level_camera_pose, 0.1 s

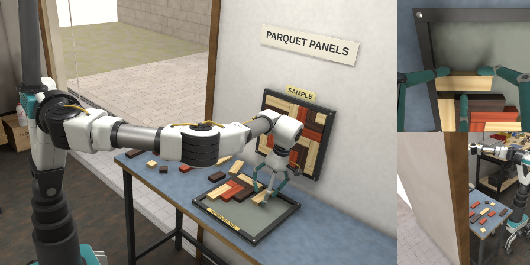R 282 767 1009, -11 99 11, -96 -8 -26, 57, tips 0 -35 200, 30 17 199, -30 18 199. Base. Camera 797, 2 46 89, 100 -5 0
R570692502489599511404492474057t500500500i500500500m500500500 B500500500

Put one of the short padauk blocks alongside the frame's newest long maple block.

R568691505484597516404489473058
